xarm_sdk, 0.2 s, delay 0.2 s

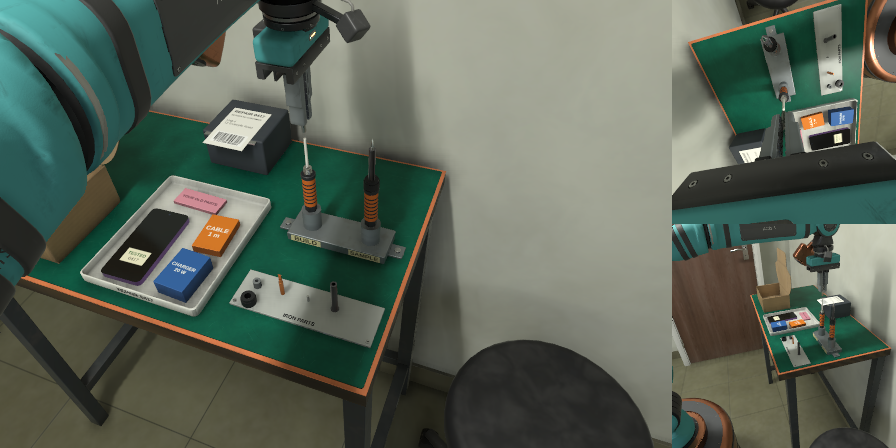R 767 -10 222, 0 0 -100, -100 10 0, 6. Camera 238 -217 582, 67 21 -71, 27 -96 -3
arm.set_servo_cartesian([767.0, -9.6, 221.8, 179.9, -0.1, -95.5])
arm.set_gripper_position(44)

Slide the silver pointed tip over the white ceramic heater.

arm.set_servo_cartesian([767.1, -9.8, 208.7, 179.9, -0.1, -95.5])
arm.set_gripper_position(56)
